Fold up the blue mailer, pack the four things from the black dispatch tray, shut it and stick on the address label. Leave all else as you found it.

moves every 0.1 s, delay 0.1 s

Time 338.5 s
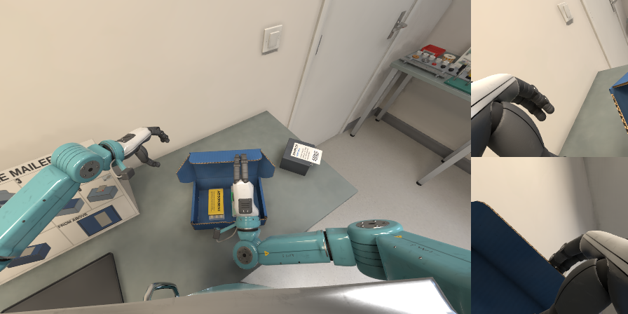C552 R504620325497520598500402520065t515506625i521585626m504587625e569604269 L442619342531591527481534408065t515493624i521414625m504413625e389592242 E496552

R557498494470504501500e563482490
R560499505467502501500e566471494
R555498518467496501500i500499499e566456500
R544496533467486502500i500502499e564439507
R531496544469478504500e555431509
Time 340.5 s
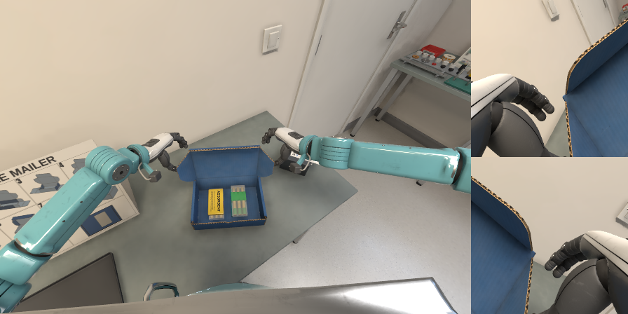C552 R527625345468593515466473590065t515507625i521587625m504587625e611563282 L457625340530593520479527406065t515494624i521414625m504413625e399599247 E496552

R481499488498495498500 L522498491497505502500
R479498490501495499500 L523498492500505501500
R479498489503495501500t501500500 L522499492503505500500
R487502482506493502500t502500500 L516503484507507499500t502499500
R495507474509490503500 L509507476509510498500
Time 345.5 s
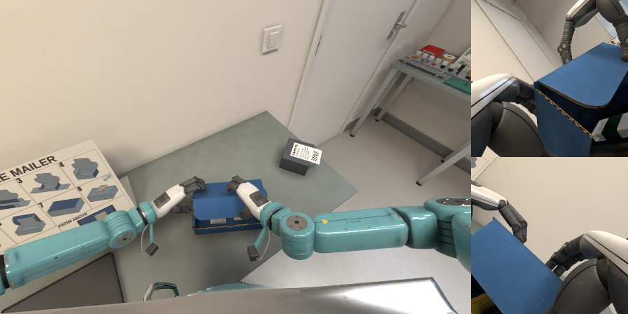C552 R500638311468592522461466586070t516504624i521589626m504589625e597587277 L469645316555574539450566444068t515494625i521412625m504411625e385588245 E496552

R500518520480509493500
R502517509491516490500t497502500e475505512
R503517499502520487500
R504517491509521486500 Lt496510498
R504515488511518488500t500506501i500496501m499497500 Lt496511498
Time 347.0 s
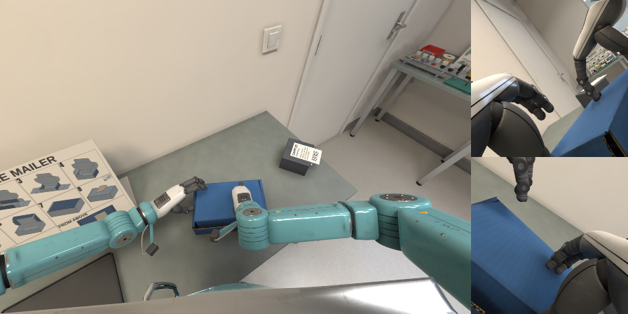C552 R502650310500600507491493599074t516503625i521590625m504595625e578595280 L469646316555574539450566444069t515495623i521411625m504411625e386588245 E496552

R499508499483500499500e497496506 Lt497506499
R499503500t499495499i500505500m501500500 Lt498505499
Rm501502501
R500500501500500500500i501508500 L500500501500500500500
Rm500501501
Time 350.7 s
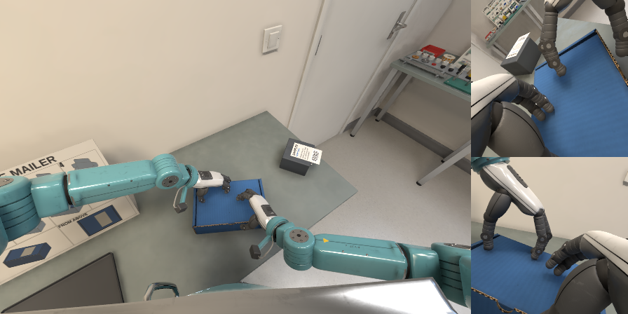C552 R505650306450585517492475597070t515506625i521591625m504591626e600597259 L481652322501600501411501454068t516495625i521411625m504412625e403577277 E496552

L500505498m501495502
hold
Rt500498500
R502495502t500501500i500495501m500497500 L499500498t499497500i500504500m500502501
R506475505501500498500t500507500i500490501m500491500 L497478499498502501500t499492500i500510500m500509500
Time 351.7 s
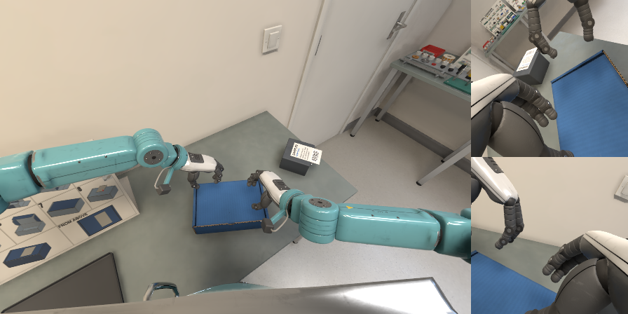C552 R515629313461590518488476596048t515514625i521577625m504577626e609584268 L476631324500600500407500462042t515483625i521427625m504426625e395565279 E496552

R538465528511500487500t500500499m500498499 L482454508500509500500t500490500i500505500
R538465528511500487500t500505499i500493499m500495499 L486465506499507499500t500498499m500502499
R538465529511500486500t500500499i500499500m500499500 L492481503499504500500t500493498i499508499m500504499
R535468527510500487500t500507499i500497499m500498500 Lt500499500i500501500m500501500
R521480516506500493500t500501500i500501500m500501500 L500500500500500500500t500493499i500503499m500502500
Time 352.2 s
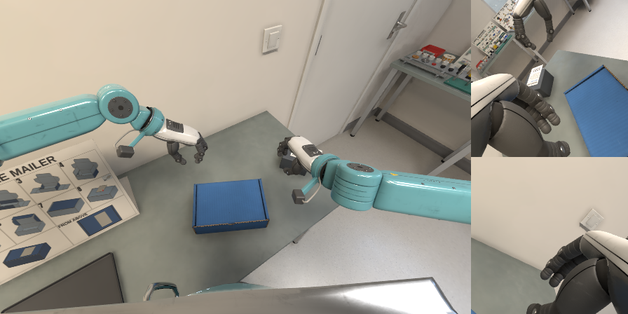C552 R536610329483592536481461590033t515521624i521569625m504570625e619568268 L468610327500600499403500475021t515472624i521436625m504436625e390555278 E496552

R507493505t500502500i500498500m500499500 Lt500501501i500497501m500499501
Rt501506499i500496499m500497499 Lt500501500
Rt500501500i499500500m500499500 Lm500499500
Rt500499500i500503500m500501500 Lt500501500
Rt499496501i500504501
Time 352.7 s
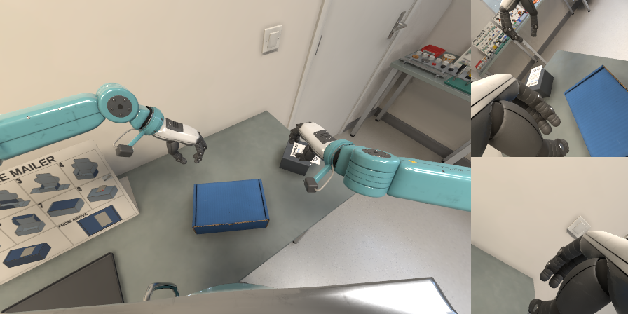C552 R542605334489591541478458588026t516527623i521567624m504568625e621564267 L468610327500600499403500475019t515470624i521436626m504437625e390555278 E496552

hold
R500501499
hold
hold
hold
B499496502
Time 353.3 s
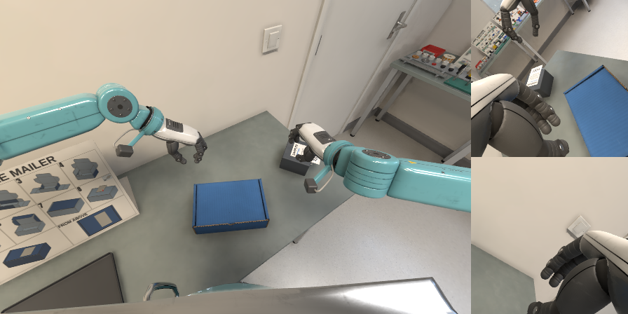C552 R542605333489591541478458588033t515523624i521571625m504570625e621564267 L468610327500600499403500475019t515471624i521436626m504436625e390555278 E496552

B496486507
B492473515
R503500500500500500500 B489460522
B487450526
B486445529
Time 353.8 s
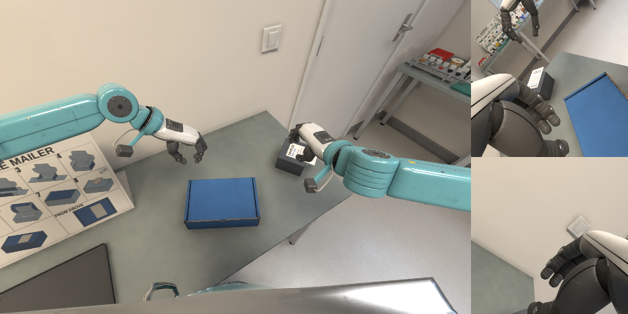C552 R542605334489591541478458588033t515523624i521571625m504570625e621564267 L468610327500600499403500475019t515471624i521436626m504436625e390555278 E496552

B486443531
B486444530
B486448528
B488456524
B491467518
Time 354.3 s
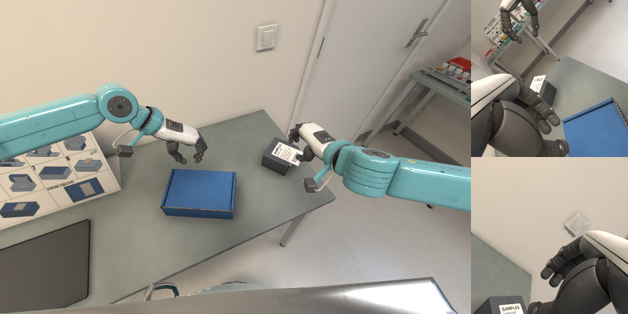C552 R541605334489591541478458588033t515523624i521571625m504570625e620564267 L468609327500600500403500475019t515471624i521436626m504436625e389555278 E496552

B495480511
hold
R498500500
hold
hold
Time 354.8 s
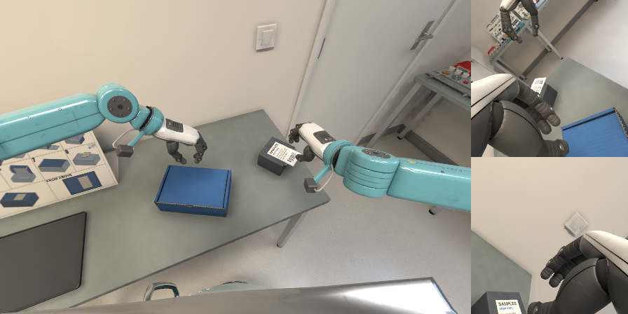C552 R542605333489591541478458588033t515523624i521571625m504570625e622564267 L468610327500600499403500475019t515471624i521436626m504436625e390555278 E496552

hold
hold
hold
hold
R500502500e500506498 L500502500e500507499
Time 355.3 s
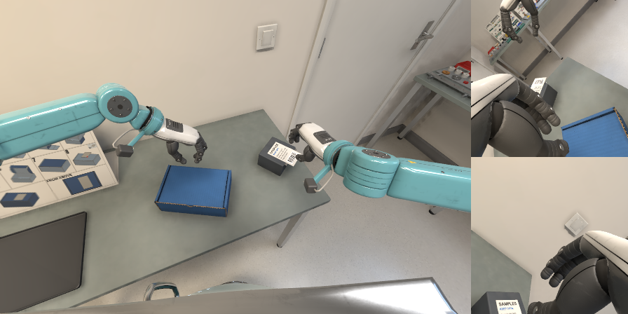C552 R542605333489591541478458588033t515523624i521571625m504570625e621564267 L468610327500600499403500475019t515471624i521436626m504436625e390555278 E496552

R500508500e499519495 L500508500e501520498
R500516500e498531493 L500516500e501532498
R500523500e498537493 L500523500e502539499
R500528501e497540492 L500528501e502541499
R500528501500500500500e496539493 L501528501e502538499
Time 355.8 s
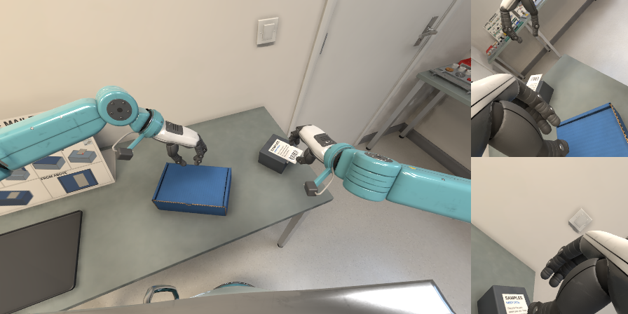C552 R542606332489591540478458588033t515523624i521571625m504570625e621569263 L468611326500600499403500475019t515471624i521436626m504436625e391560275 E496552

R500523500e497534495 L501523500e501533500
R500521500e498531496 L500521499e501531500
R500520500e498530497 L499520500e500529501
R500521500e497532496 L500522500499500500500e501530501
R500521500e496533495 L500521500e501530501
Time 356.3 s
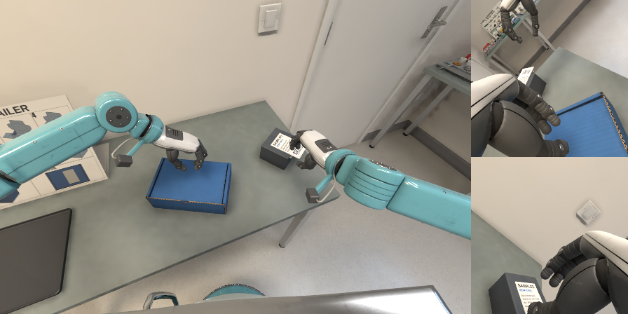C552 R542607329489591540478458588033t515523624i521571625m504570625e620575257 L468611323500600499403500475019t515471624i521436626m504436625e391567272 E496552

R500521500e496533494 L500520500500500500500e501530501
R500517500e495533495 L500516500e500529501
R500510500e495530495 L500510499e501524502
R500502500e495519495 Le501514501
hold
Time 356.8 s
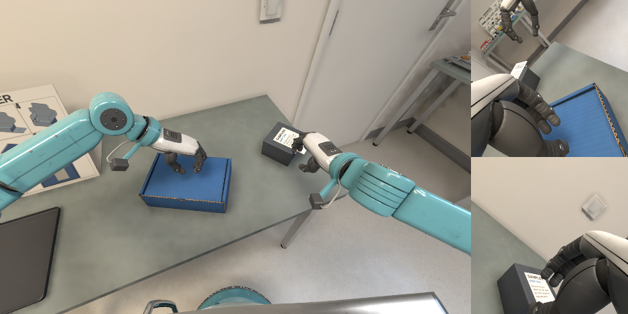C552 R542605325489591540478458588033t515523624i521571625m504570625e618582250 L468609319500600499403500475019t515471624i521436626m504436625e392572269 E496552

R500500499
hold
hold
R519506508506493503500 L483504511501503500500
R538511516512486506500 L466506521501506500500
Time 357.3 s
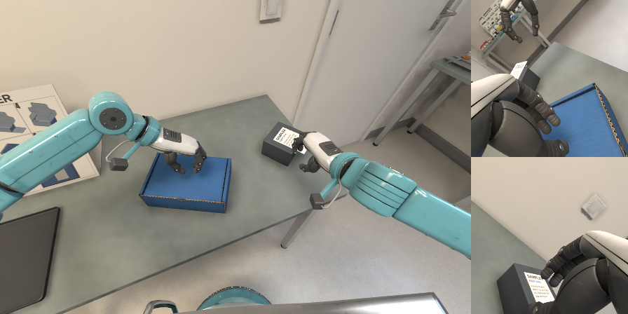C552 R545605326486589543475455586033t515523624i521571625m504570625e621581247 L466610321500600500403500477019t515471624i521436626m504436625e392573269 E496552

R547513518514482508500 L459507525500507500500
R547513519514481508500 L457507526500507500500
R547515519514480508500 L458507526501507501500
R543517518514481508500 L465506521501506501500
R538518518514481508500 L473505516500505501500
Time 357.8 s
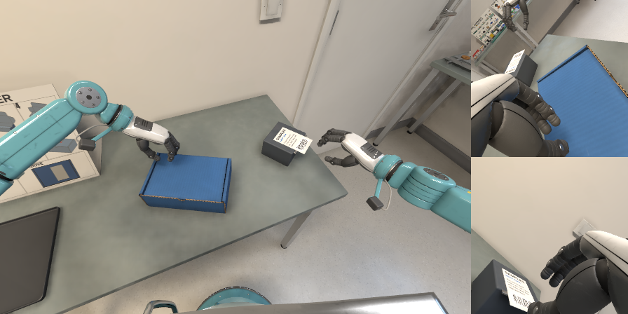C552 R567611336460575554459433562033t515523624i521571625m504570625e628571235 L446613333500600500401500488019t515471624i521436626m504436625e391570269 E496552

R526519519513483509500 L480504512500504500500
R507522517510485509500 L490502507
R493524516508487508500
R488524516508487508500
R489520512506490506500
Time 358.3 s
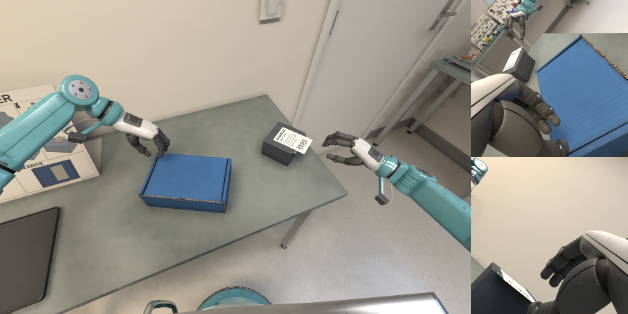C552 R572623346432553551458415532033t515523624i521571625m504570625e610590253 L439614337500600500400500493019t515471624i521436626m504436625e392569272 E496552

R493510506502495503500
hold
hold
R501501500
R501501500500500500500
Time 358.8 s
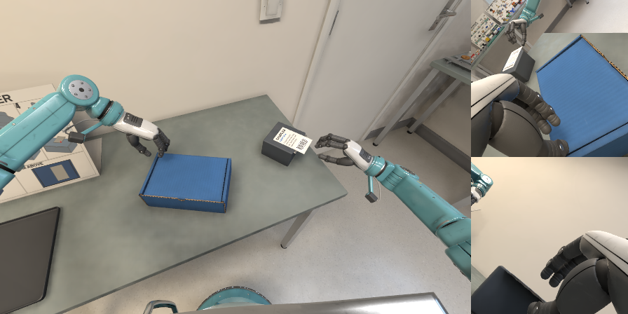C552 R570625348428550549459413528033t515523624i521571625m504570625e605592259 L439614337500600500400500493019t515471624i521436626m504436625e392569272 E496552

hold
R500500500
R496500503
R488501509
R481501513
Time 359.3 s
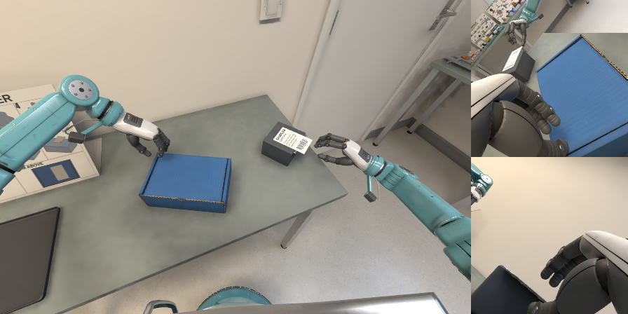C552 R568626348428550549459413528033t515523624i521571625m504570625e605592259 L439614337500600500400500493019t515471624i521436626m504436625e392569272 E496552

R479501514
R482501512
R489500508
R495500503
R498500501
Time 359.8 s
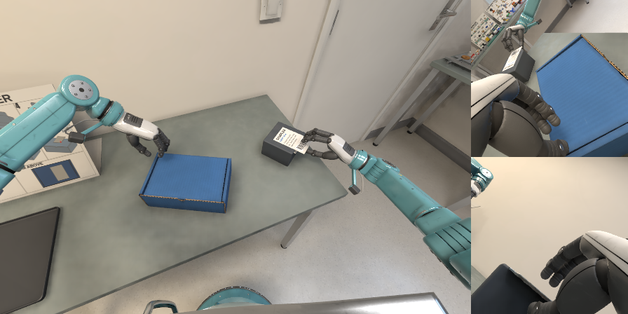C552 R560626354428550549459413528033t515523624i521571625m504570625e600593264 L439614337500600500400500493019t515471624i521436626m504436625e392569272 E496552

hold
hold
hold
Rt500506500i500495500m500496500
hold
Ri500495500m500496500
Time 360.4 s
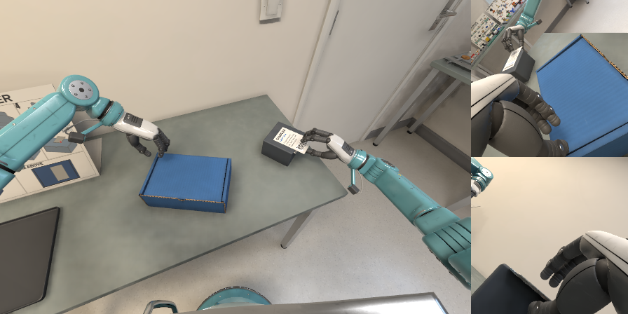C552 R560626354428550549459413528026t515527624i521567625m504568625e599593265 L439614337500600500400500493019t515471624i521436626m504436625e392569272 E496552

Rt500504500i500495500m500495500
Rt500504500i500495500
Ri500495500m500495500
Rt500504500i500495500m500495500
Rt500504500i500495500m500495500
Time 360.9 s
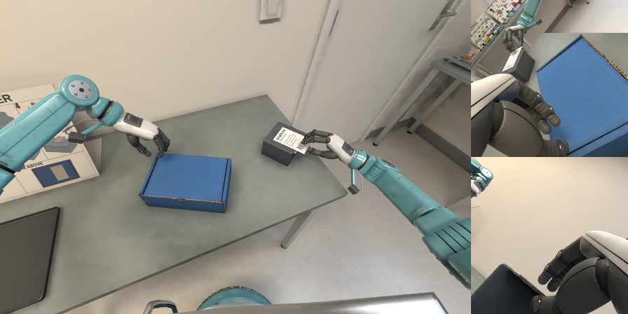C552 R560626354428550549459413528015t515531624i521561625m504562625e599593264 L439614337500600500400500493019t515471624i521436626m504436625e392569272 E496552

Rt500504500i500495500m500495500
Rt500504500i500494500m500495500
Rt500504500i500494500m500495500
Rt500504500i500494500m500495500
Rt500505500i500497500m500495500
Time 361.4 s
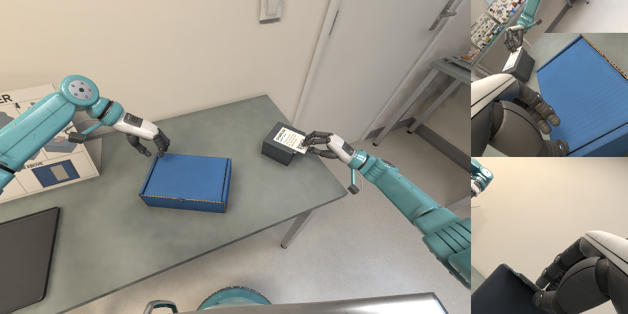C552 R560626354428550549459413528002t515537624i521554626m504554625e599593265 L439614337500600500400500493019t515471624i521436626m504436625e392569272 E496552

R500500500t500505500i500499499m500499500
Rt500504498i500495498m500499499
Rt501510496i499491497m500497498
Rt502516494i499488496m500494497
Rt502518493
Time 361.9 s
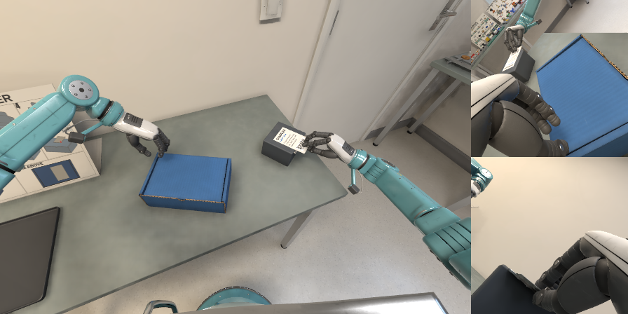C552 R560626354428549549459413528000t515537624i521551626m504552625e600593264 L439614337500600500400500493019t515471624i521436626m504436625e392569272 E496552

Rt502516494i499489495
Ri498488495
hold
Rt501514495
hold
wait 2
